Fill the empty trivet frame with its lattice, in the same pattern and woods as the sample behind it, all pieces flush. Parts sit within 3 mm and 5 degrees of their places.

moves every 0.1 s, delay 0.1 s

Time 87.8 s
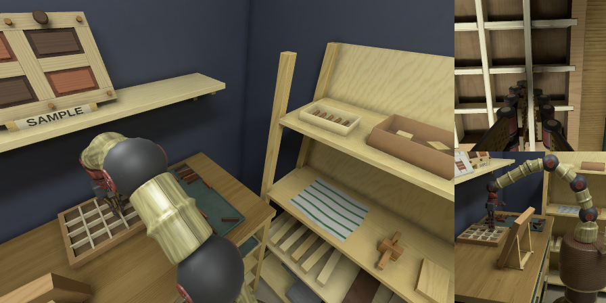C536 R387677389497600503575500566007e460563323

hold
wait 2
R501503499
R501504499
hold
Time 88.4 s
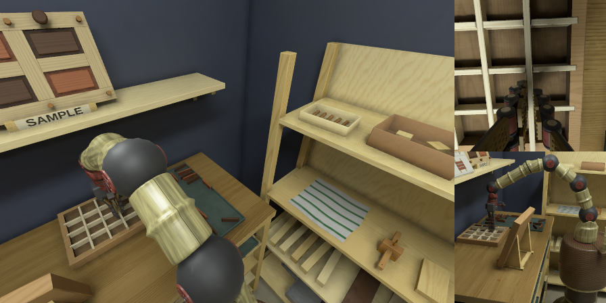C536 R387677389498600503575500566007e459564323

hold
hold
R501504498
R502504498
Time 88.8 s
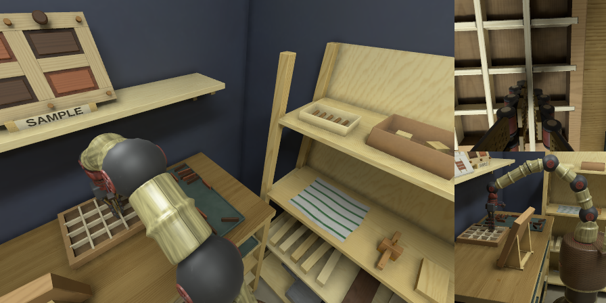C536 R387677389498600503575500566007e459564323

hold
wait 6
R502502498
R502499498
R502497498
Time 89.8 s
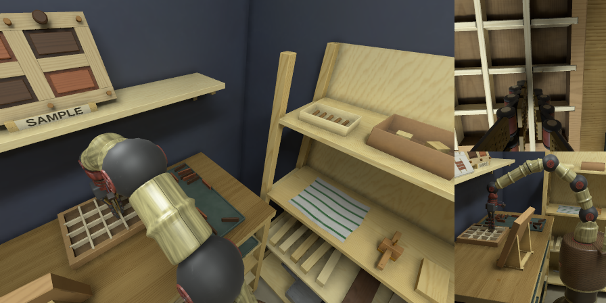C536 R387677388497600503575500566007e460563322

R501495498
R501493499
R501492499
R501493499
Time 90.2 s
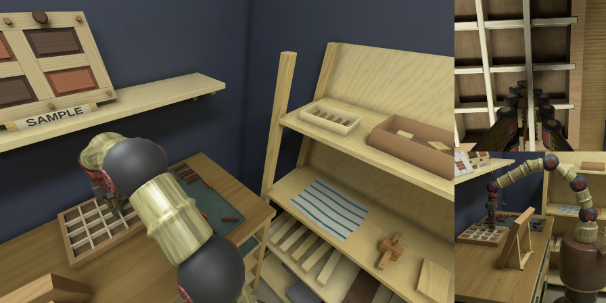C536 R388676388498600503575500566007e460562322

R501493499
R501493500
R500493500
R500493499
